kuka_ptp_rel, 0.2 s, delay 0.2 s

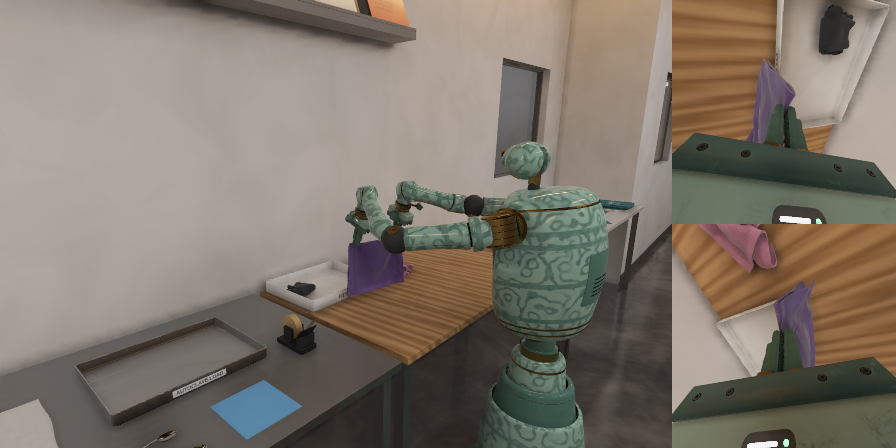R joints 92 -12 -63 48 92 -121 10, 614 51 260, 31 -5 -95, -94 12 -31, 4. L joints 83 34 -54 75 102 -119 -26, 642 263 257, 31 -4 -95, 94 -13 31, 4. Torso joints 323. Base. Camera -495 1449 706, 71 -67 -22, -69 -73 -1

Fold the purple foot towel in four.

R: PTP_REL {A1 0.44, A2 -0.42, A3 0.28, A4 -2.28, A5 -1.22, A6 2.54, A7 -4.71}
R: GRIP(1.5)
L: PTP_REL {A1 -0.06, A2 0.24, A3 -0.20, A4 0.76, A5 -0.47, A6 0.31, A7 2.39}
L: GRIP(0.9)
